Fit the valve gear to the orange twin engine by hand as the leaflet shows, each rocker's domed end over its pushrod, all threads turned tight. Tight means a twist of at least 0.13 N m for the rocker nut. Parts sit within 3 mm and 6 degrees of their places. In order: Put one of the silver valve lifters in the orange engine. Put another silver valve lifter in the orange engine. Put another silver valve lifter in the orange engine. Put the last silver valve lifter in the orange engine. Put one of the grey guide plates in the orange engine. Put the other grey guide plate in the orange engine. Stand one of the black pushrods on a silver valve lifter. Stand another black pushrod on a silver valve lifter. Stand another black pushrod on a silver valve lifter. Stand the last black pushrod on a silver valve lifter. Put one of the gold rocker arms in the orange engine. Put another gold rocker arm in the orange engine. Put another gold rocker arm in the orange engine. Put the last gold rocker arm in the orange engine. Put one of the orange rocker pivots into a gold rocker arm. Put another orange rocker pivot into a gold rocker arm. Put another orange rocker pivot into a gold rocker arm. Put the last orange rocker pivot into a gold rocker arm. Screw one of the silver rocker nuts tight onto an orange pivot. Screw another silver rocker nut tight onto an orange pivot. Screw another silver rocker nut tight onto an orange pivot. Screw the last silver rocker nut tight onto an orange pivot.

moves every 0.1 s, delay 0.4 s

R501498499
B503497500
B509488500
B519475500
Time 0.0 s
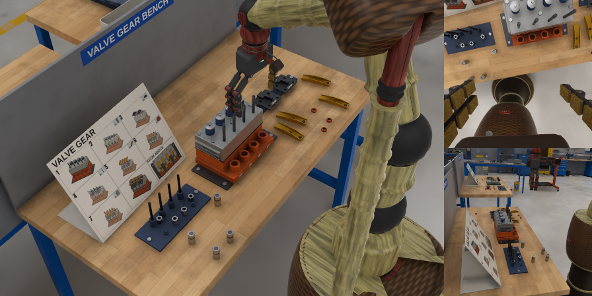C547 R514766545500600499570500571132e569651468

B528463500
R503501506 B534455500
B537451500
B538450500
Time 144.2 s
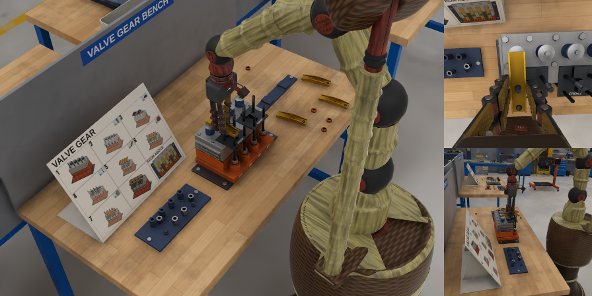C547 R492811570501600500558500582026e559678518

hold
R501499500
R501500500500500500512
hold
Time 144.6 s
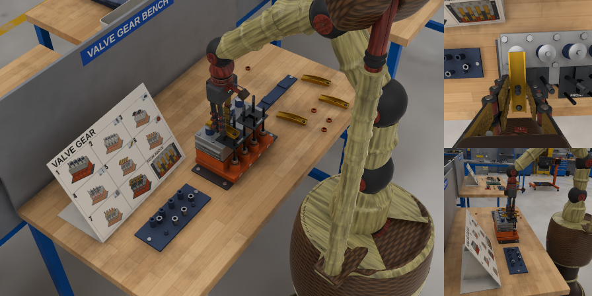C547 R492812570501600500558500582026e558678518

hold
hold
hold
R502499500
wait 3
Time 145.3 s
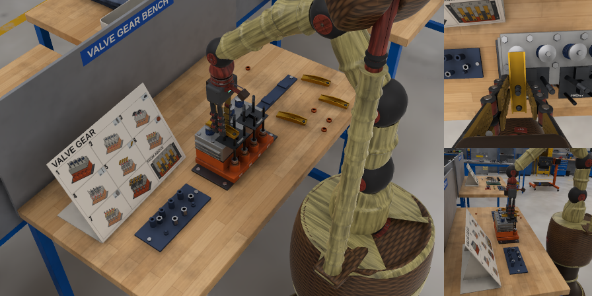C547 R492812570501600500558500582031e558678518

R501496500
R501494500
R502489499
R506485497
R517485494
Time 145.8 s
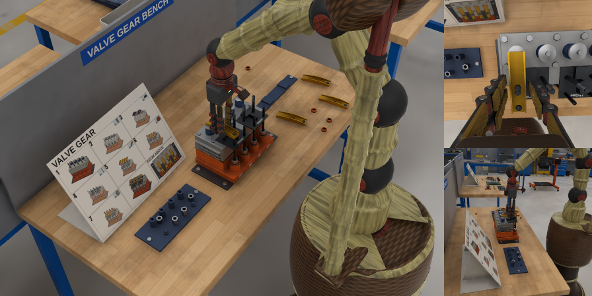C547 R493812570501600500558500582039e558678518

R530488492
R544495499499499500500
R551500510500498500500
R554506522500497500500
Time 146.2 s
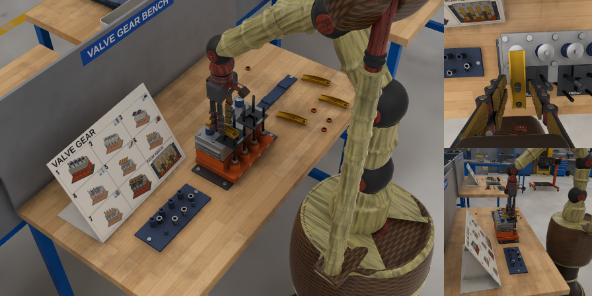C547 R493809569501600500558500582039e560677517

R552508528500497500500
R551510531500497499500
R549511534501496499500
R547513536501496499500
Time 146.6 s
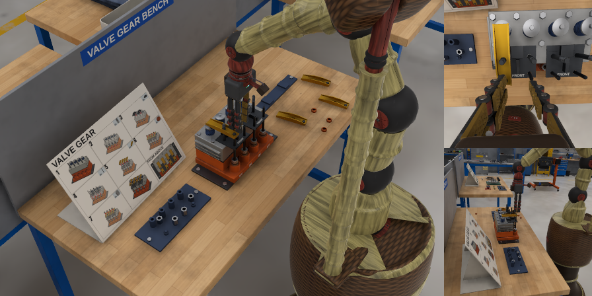C547 R508807569500600499557500582039e570674512

R545516538501496499500
R541521540501496499500
R536525541501496499500
R530529542501496499500
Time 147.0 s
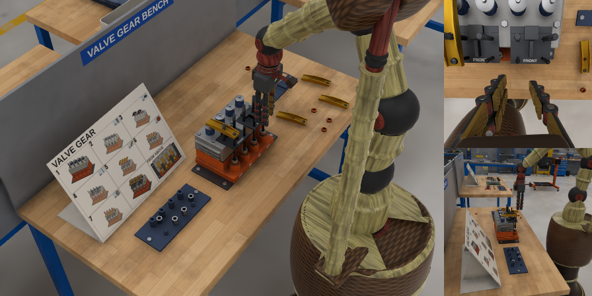C547 R528811582499600499553501585039e574675515

R526533543501496499500
R520537543501496499500
R515539543502496499500
R510539541
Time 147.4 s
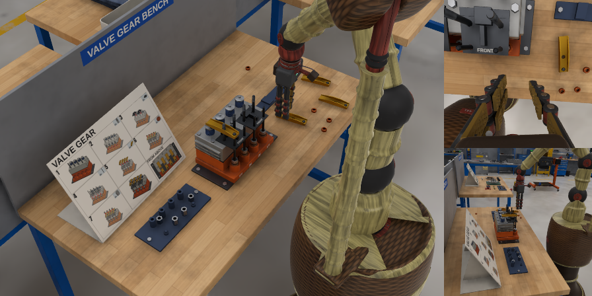C547 R542818595499600499549502587039e574678527

R506538538502498500500
R503532531
R500525524
R499515514
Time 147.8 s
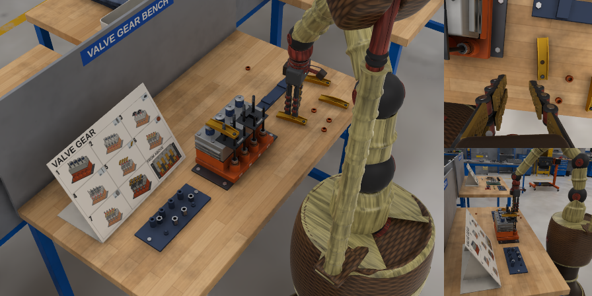C547 R552834615500600498543502590039e573688546

R499507506
R500501501
R500499500
hold
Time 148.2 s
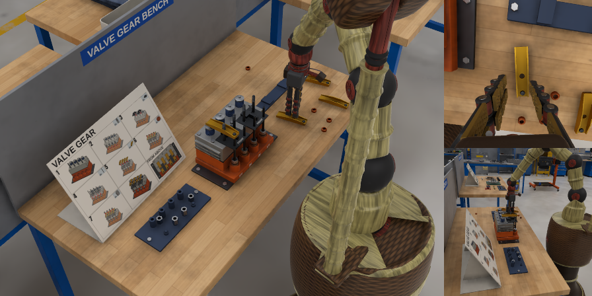C547 R553847628499600499542501591039e571698561

hold
hold
hold
R499498498
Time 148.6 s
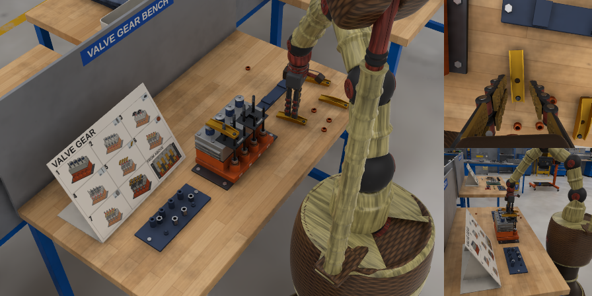C547 R553849630500600500542500591039e571700563

R499498497
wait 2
R500498499
hold
R500501499
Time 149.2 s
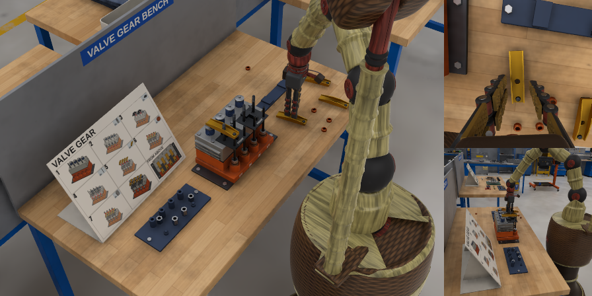C547 R553849630499600500542500591039e570700563

R500506499
R500511499
R500514499
R500514499
R500512499
R500507499
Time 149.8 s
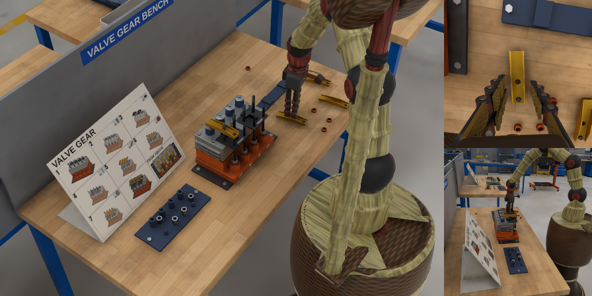C547 R553851629500600500542500591039e570701564

hold
hold
hold
R500498498500500500479
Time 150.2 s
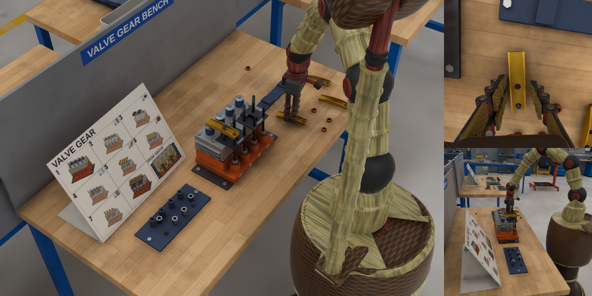C547 R553856630500600500542500591039e569704567

hold
hold
hold
hold
hold
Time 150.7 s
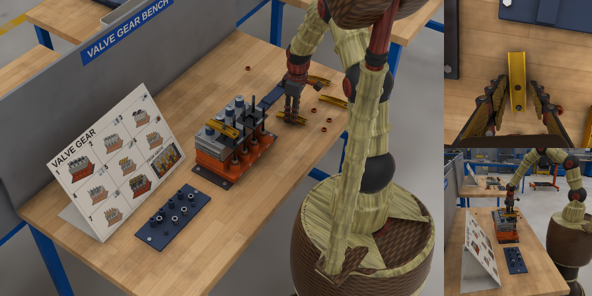C547 R553858629500600500542500591039e569705567

hold
hold
R500497499
R500495499
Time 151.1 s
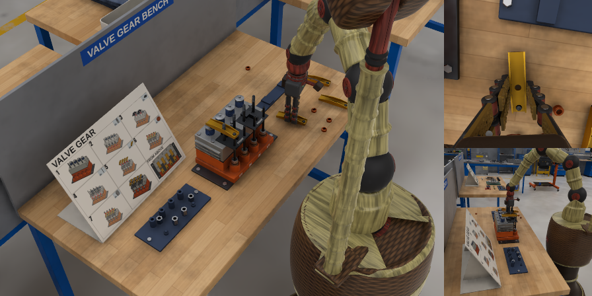C547 R553858629500600500542500591027e569705567

R500489495
R500480489
R501469481
R501459473500501499500
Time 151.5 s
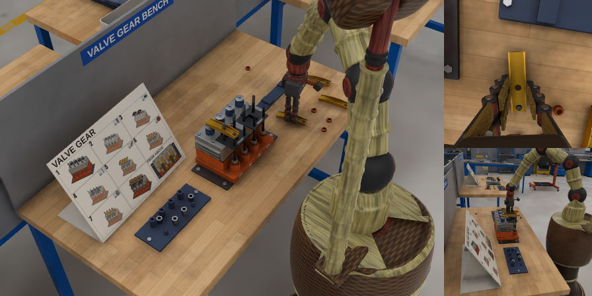C547 R553858629500600500542500591027e569705567

R499453468500502499500
R497450466499503500500
R495449466499504500500
R493449467499504500500
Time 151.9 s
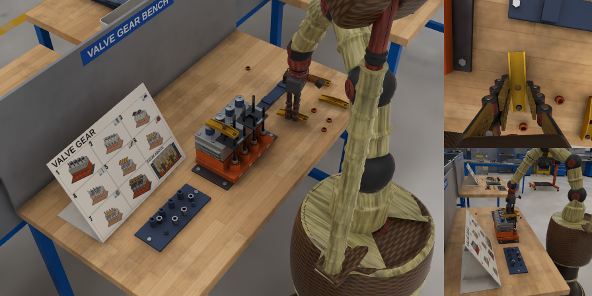C547 R553851626499600500542500591027e570699561

R489450466499504500500
R485451466498504500500
R478454467499504500500
R469458470499504500500
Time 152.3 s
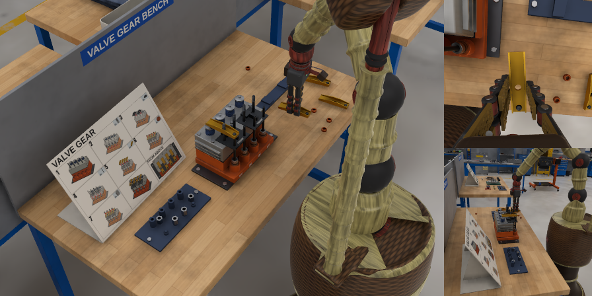C547 R552830612500600501546499589027e573686543

R460465472499504500500
R453472476498504500500
R448481478499504501500
R445487480499504501500
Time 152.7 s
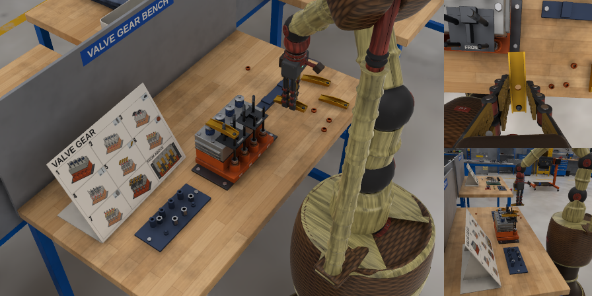C547 R547814600500600500550499587027e576677524

R444493481499503501500
R444496483499502501500
R450500486
R460501489
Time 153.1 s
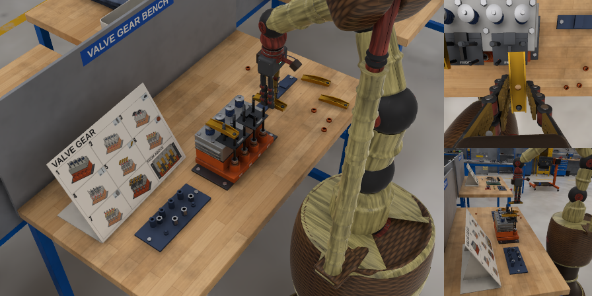C547 R527802589501600500555499583027e575674516

R473502493
R485500496
R495499498
R499498500
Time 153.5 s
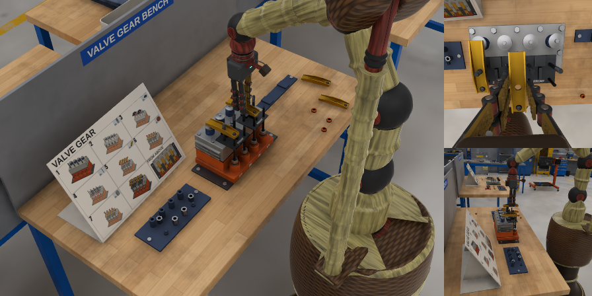C547 R506802582502600499557499582027e567675518

hold
hold
hold
hold
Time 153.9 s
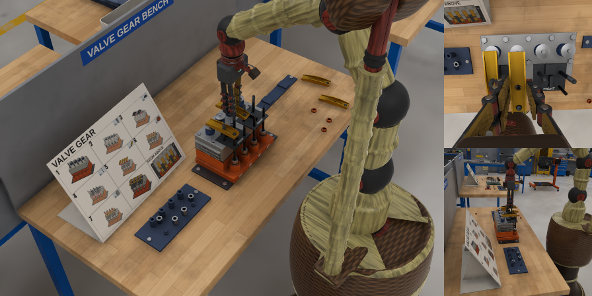C547 R500802580501600499557500582027e563676519

hold
R502498500
R503498500
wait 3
R501500500
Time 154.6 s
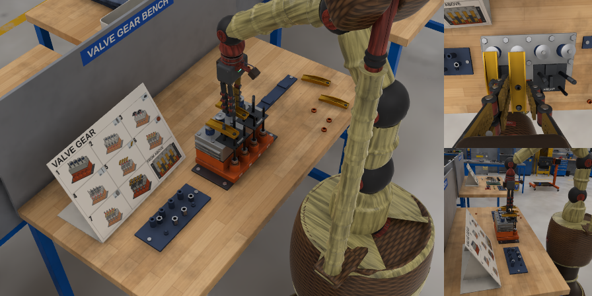C547 R500802581501600499557500582027e563676519

R501502500500501501500
R502503500
R502503500
R502503500
R501504500501500500500
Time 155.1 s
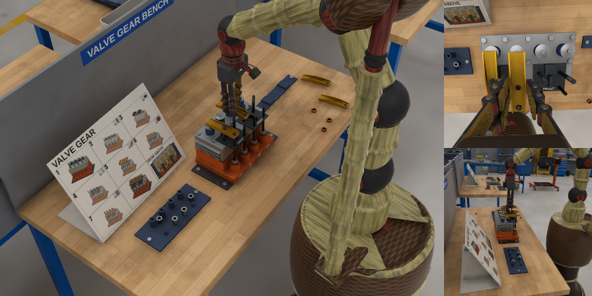C547 R500802581501600499557500582027e563676519

R501504500
R501504499
R502503499
R502503499
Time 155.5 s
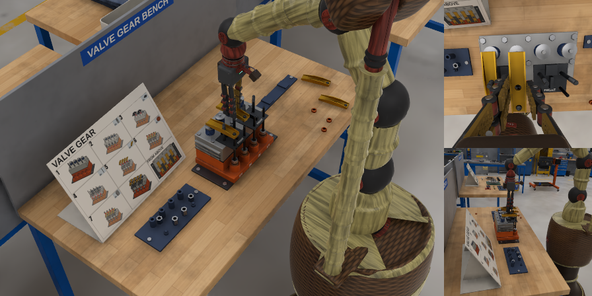C547 R500804581500600499558501581027e563677520

R502504500
R501504500
R501504500
R501504500
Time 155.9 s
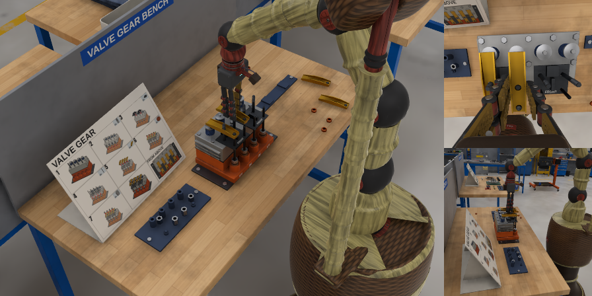C547 R500807581500600500558500581027e562677520

R502504499
R502504500
R501503500
R501503500
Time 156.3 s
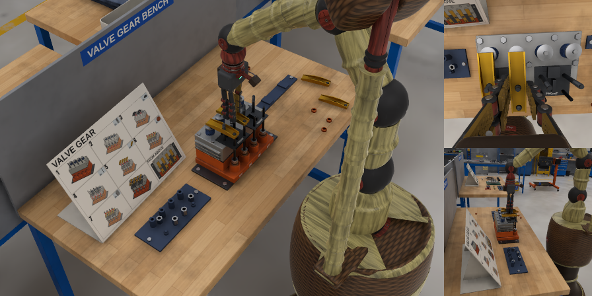C547 R500809581500600500558500581027e561678521

R501502500
hold
hold
R502500500500500501512
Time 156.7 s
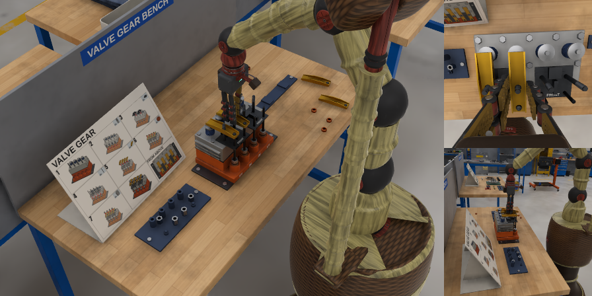C547 R500811581500600500558500582027e561679522

hold
hold
hold
R501498499
